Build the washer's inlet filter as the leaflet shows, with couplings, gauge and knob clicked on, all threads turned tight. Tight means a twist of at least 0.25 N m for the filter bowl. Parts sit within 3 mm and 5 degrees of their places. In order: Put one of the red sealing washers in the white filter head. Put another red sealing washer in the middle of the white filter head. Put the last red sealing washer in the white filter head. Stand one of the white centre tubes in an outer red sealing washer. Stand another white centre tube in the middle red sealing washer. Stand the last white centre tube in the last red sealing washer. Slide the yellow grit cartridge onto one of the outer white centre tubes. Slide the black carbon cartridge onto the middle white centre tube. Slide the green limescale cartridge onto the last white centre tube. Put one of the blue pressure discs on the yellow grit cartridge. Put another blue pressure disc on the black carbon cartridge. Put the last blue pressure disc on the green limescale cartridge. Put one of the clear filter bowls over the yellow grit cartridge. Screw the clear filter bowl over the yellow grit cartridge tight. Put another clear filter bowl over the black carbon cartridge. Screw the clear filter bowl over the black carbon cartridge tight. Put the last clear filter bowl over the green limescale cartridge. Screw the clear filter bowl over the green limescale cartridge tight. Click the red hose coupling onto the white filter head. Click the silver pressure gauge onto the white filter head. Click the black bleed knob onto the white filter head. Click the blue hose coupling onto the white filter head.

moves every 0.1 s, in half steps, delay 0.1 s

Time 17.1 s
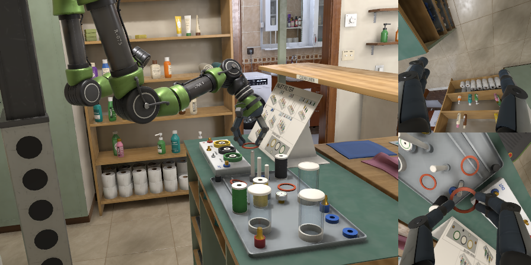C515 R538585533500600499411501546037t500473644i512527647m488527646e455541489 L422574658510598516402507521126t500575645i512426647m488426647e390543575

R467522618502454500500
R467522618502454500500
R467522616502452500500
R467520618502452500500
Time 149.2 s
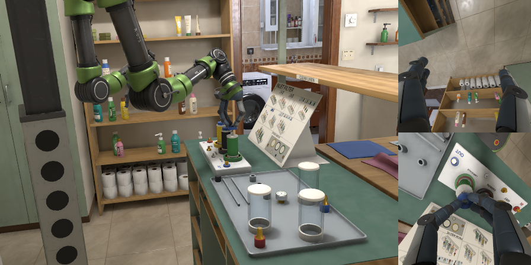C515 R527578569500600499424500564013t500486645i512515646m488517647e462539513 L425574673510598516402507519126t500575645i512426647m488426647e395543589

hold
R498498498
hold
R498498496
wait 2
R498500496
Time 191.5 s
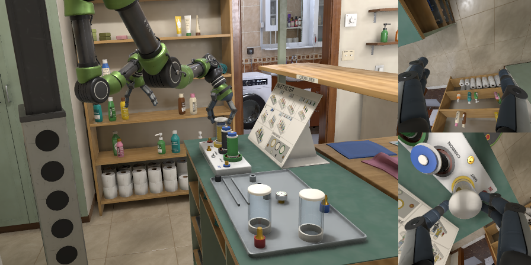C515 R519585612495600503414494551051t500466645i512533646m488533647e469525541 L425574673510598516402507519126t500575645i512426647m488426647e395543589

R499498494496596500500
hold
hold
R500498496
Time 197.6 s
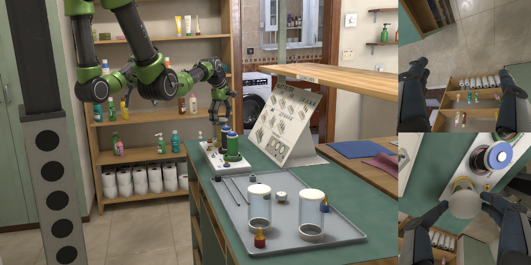C515 R519585613497600495437495423057t500462645i512536647m488536647e466534527 L425574673510598516402507519126t500575645i512426647m488426647e395543589

hold
hold
R498498498
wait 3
R496498498
hold
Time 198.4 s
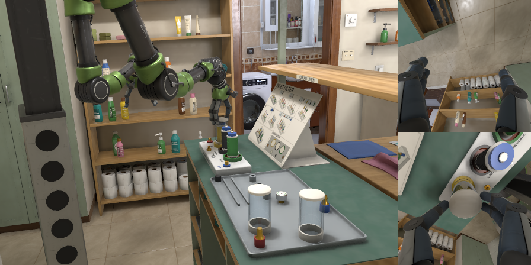C515 R519585613497600495438494422057t500462645i512536647m488536647e466534527 L425574673510598516402507519126t500575645i512426647m488426647e395543589

hold
hold
hold
R500498496500510500500t500505500i500495500m500495500
R500498496500524500500
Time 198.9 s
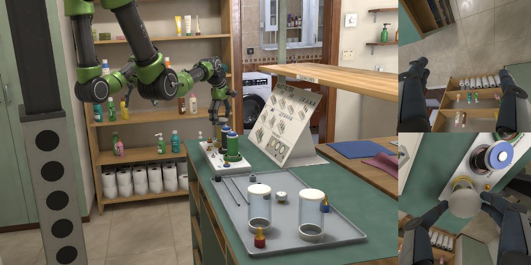C515 R519585613497600495437494422057t500462645i512536647m488536647e466534527 L425574673510598516402507519126t500575645i512426647m488426647e395543589

R500500496500554500500t500501500i500495500m500495500
R500500496500584500500t500501500i500499500m500499500
R500500496500610498500t500505499i500497499m500497499
R500500496500626498500t500510499i500495499m500495499
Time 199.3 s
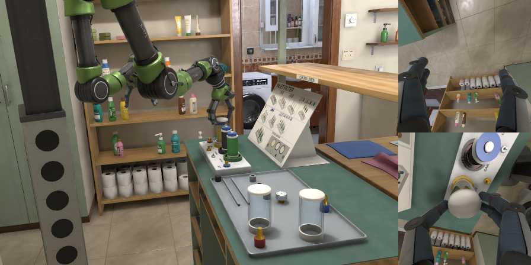C515 R519585613495600497415494448053t500463646i512534647m488534647e466533528 L425574673510598516402507519126t500575645i512426647m488426647e395543589

R500500496500636498500t500511498i500494499m500494499
R500498496500638498500m500494499
R500498496498640498500i500494499
R499498494498636498500
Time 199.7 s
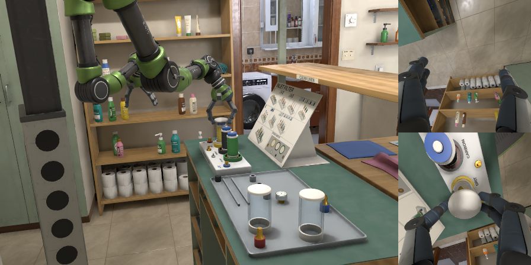C515 R519586612494600501403494522051t500465645i512533646m488533647e467529536 L425574673510598516402507519126t500575645i512426647m488426647e395543589

R498498498500478500500m500493499
hold
hold
hold
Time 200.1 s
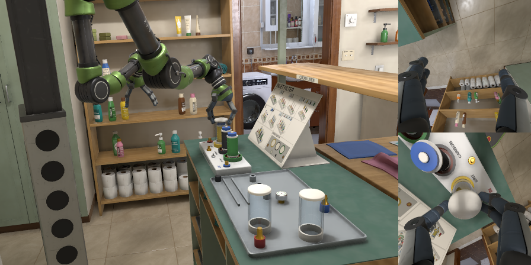C515 R519586612494600502407494537051t500465645i512533646m488533647e468526540 L426574673510598516402507519126t500575645i512426647m488426647e395543589

hold
R500496498500502500500t500511498i500493499m500492499
R502496498500512500500t500512498i500491499
R502496498500520498500t500513498m500491499
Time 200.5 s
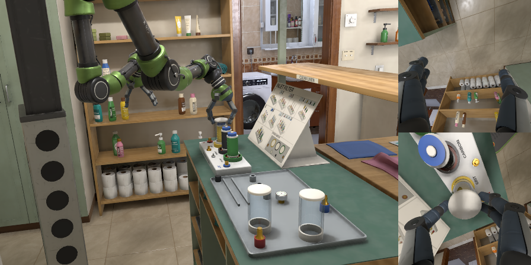C515 R519586612494600501403494524050t500465645i512533646m488533647e468528538 L425574673510598516402507519126t500575645i512426647m488426647e395543589

R500496498500522498500m500490498
R500496498500524498500i500490498
R500496498500522500500
R500496498500516500500
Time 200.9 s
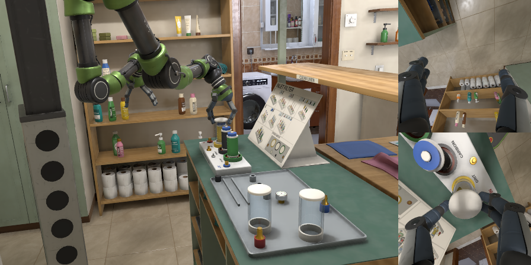C515 R519586612495600501406495535050t500466645i512533647m488533647e468526540 L425574673510598516402507519126t500575645i512426647m488426647e395543589

hold
hold
hold
R500494498500508500500m500489498
R500494498500516500500t500513497i500489498
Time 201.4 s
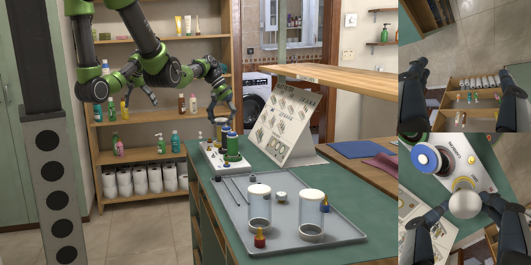C515 R519586612495600502409495541050t500466645i512533647m488533647e469526540 L425574673510598516402507519126t500575645i512426647m488426647e395543589

R500494498500520500500
R500494498500520500500
R500494498500516500500
hold
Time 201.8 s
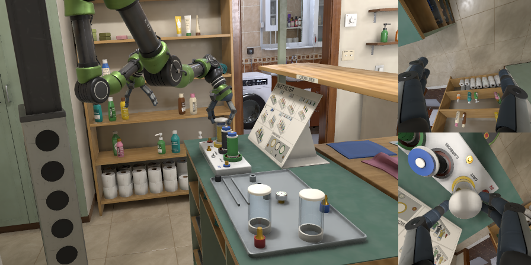C515 R519585612495600502413495549050t500466645i512533647m488533647e469525542 L425574673510598516402507519126t500575645i512426647m488426647e395543589

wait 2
Rt500510498i500492498m500491498
R500492498t500503500i500497500m500497500
Rt500499500i500501500m500501500
R500488498t500498500i500502500m500502500
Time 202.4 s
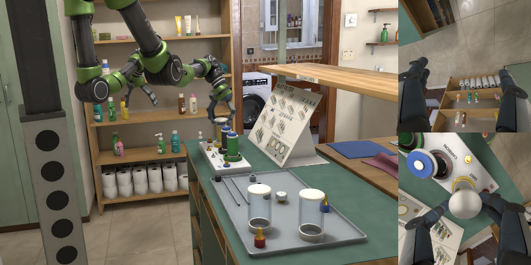C515 R519585612495600502414495551051t500466645i512533647m488534647e470524542 L425574673510598516402507519126t500575645i512426647m488426647e395543589

R500472498t500497500i500503500m500503500
R499456492t500496500i500504500m500504500
R493446465t500494500i500506500m500506500
R486448432500502500500
